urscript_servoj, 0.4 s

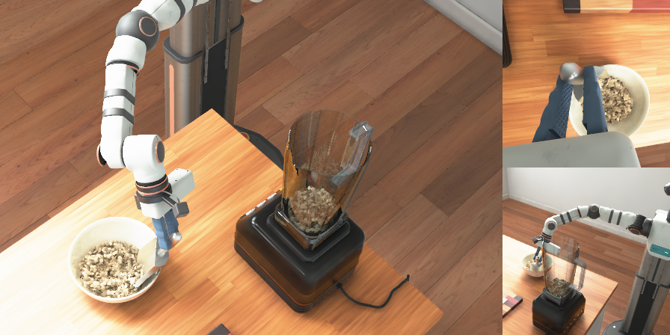R joints -37 102 47 -38 45 -68, 423 -622 201, 46 -16 -87, 17 -95 26, 21. Torso joints 899. Camera 1046 -1168 1661, -36 45 -82, 71 70 8
servoj([-0.6518, 1.7718, 0.8169, -0.6632, 0.7911, -1.1943])
rq_move(200)
set_torso([0.899])

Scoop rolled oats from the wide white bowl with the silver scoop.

servoj([-0.7967, 1.8631, 0.8402, -0.6906, 0.7159, -1.1402])
rq_move(255)
